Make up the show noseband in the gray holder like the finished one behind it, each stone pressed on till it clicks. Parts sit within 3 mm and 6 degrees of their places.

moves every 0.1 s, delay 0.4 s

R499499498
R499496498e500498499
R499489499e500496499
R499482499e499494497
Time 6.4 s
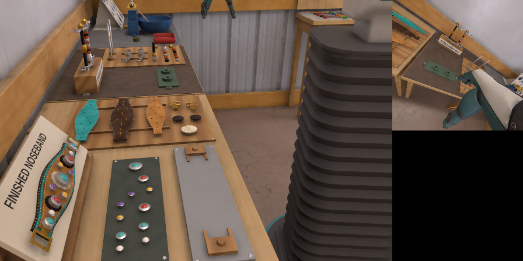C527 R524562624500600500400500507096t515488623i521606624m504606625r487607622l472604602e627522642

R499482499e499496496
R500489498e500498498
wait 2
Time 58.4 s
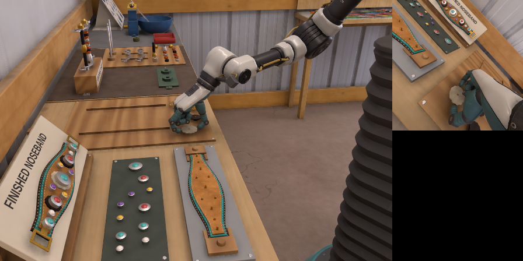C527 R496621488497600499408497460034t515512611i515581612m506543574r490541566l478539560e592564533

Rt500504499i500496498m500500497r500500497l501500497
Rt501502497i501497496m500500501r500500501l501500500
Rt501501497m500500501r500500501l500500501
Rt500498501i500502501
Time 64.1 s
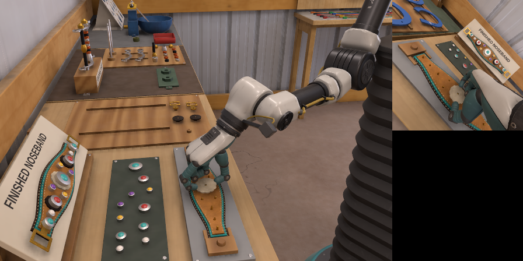C527 R506619414497600499408497460025t516520606i517574608m506545563r490542556l478541551e597567468

Rt499498500i500502500
Rt499497501i500504500
hold
Rt500498501i500502500
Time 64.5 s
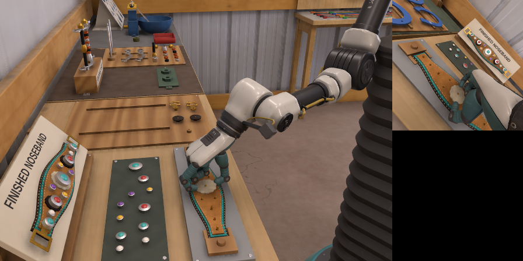C527 R506619414497600499408497460025t516520606i517574608m506545563r489542556l478541551e597567468

Rt500498501
Rt500498501
Rt500498501
hold
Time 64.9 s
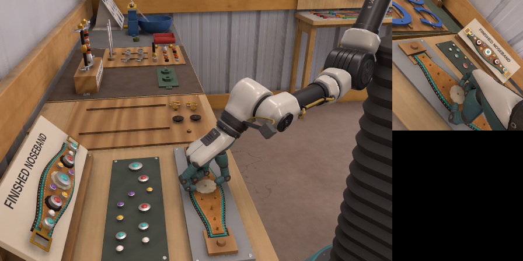C527 R506619414497600499408497460029t516517607i517578608m506545563r490542556l478541551e597567468

Rt501498501
hold
R502496501t501498501
R502488500
R501483509500499501500t500498501
R499484524500496501500t499500499i499500500m500499505r500498503l501498502
R498491542500494500500t499501500i499499500m500499511r501498510l501498508
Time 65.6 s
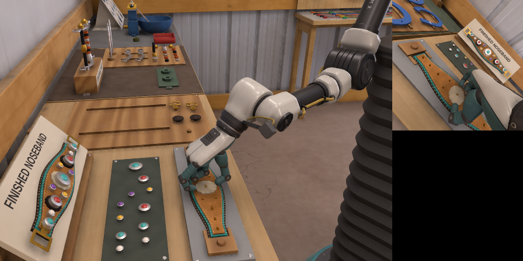C527 R506619414497600499408497460030t516516607i517578608m506545563r490542556l478541551e597567468

R497496552500492500500t500504500i500496499m500499509r500498508l501498507
R498498557500491500500t500501500i500499500m500500507r500500506l500500506
R498499558500491500500t500503499i500497499m500500501r500500501l500500501
R498498557500491500500t500499500i500499500m500500501r500500501l500500501
